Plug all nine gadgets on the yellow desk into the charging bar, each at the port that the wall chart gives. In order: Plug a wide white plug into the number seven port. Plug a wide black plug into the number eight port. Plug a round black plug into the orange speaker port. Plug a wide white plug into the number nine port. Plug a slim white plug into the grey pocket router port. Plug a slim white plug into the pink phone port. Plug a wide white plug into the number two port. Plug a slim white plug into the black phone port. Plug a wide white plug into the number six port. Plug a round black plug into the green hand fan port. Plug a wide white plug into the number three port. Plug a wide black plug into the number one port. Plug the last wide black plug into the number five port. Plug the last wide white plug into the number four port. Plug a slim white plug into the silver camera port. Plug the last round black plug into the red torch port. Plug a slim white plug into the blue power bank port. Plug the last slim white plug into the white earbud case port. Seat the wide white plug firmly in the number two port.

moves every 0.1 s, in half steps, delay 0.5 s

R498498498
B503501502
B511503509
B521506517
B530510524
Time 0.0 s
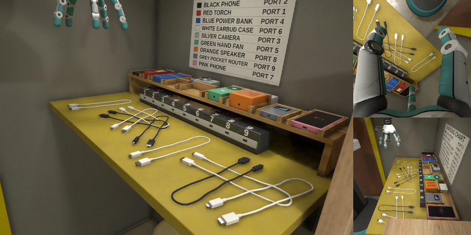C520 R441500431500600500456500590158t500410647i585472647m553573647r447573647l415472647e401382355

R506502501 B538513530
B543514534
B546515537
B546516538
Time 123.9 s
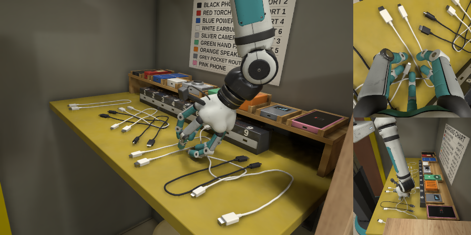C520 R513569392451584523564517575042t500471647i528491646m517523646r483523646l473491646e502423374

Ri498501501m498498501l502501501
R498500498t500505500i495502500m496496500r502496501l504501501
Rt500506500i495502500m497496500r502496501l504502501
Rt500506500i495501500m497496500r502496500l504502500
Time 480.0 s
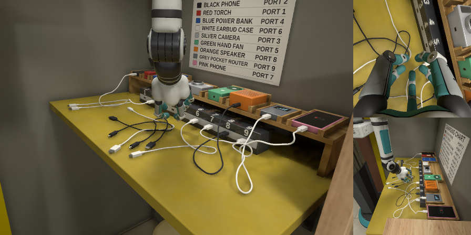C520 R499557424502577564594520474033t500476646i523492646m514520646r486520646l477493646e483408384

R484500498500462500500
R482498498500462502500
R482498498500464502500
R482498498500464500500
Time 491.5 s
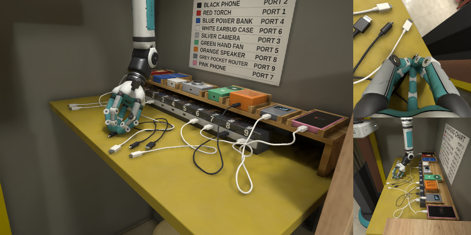C520 R460571416476577440421520558009t500487646i510496645m507509645r495511645l490495645e464422443

hold
R500496498
hold
hold
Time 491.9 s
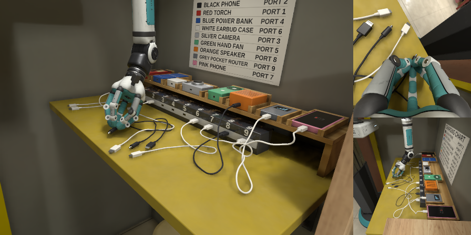C520 R460567415476577440421520558008t500488645i509496644m507509645r495511645l490495644e464418442

R500494498502506500500
R504488498502514500500
R508482501500524500500
R508478503500532500500
R510474503500534500500
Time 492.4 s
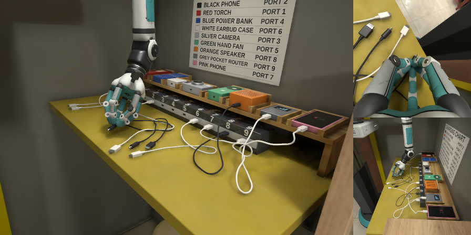C520 R460565415476577440421520558008t500488645i509496644m507509645r495511645l490495644e464417442

R510472503500536500500
R510472503500536500500
R510472501500536502500
R510474501502536502500
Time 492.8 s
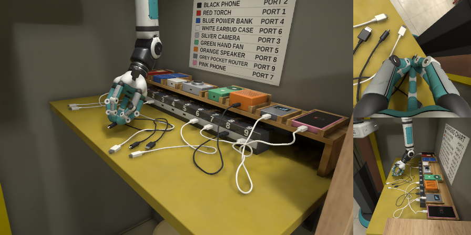C520 R461562416468577445430520568008t500488645i509496644m507509645r495511645l490495644e466414438

R510474503502536500500
R508472503500536500500
R508472503500536500500
R510472503500536500500
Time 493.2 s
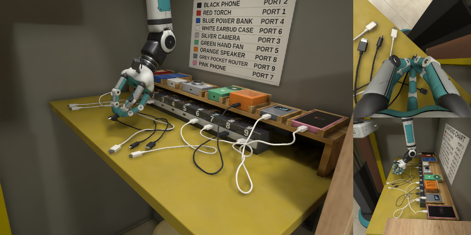C520 R463557418454577455451520585008t500488645i509496644m507509645r495511645l490495644e470409430

R508472501500536502500
R508472501500536502500
R508474501500536500500
R510478499502536500500
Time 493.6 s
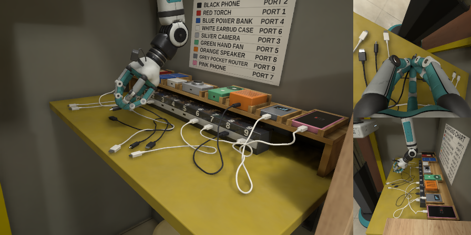C520 R465551419444577470476520595008t500488645i509496644m507509645r495511645l490495644e473405423

R513484495502536500500
R515490492500536500500
R517494490500536500500
R519496488500536500500
